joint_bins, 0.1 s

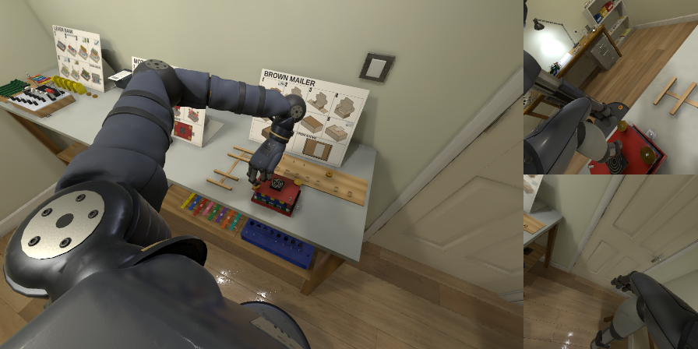R joints -8 65 54 126 80 -105 16, 357 -452 332, 0 0 -100, 100 0 0, 96, tips 15 -12 123, 21 106 124, 4 106 125, -13 107 122, -28 104 102. L joints 93 50 -109 96 112 -101 -141, 422 295 130, 3 0 -100, 100 -9 3, 31, tips 15 -24 124, 24 -70 125, 6 -70 125, -10 -40 66, -21 -39 59. Torso joints 732. Base. Head 38 50. Camera 109 47 618, 50 40 -77, 62 -78 0

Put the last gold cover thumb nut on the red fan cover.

128 127 129 128 128 127 128 255 128 128 128 128 128 128 128 128 128 128 128 128 128 128 128 127 126 129 116 140 137 148 84 128 128 128 128 128 128 128 128 128 128 128 128 128 128 128 128 128 128 128 128 128
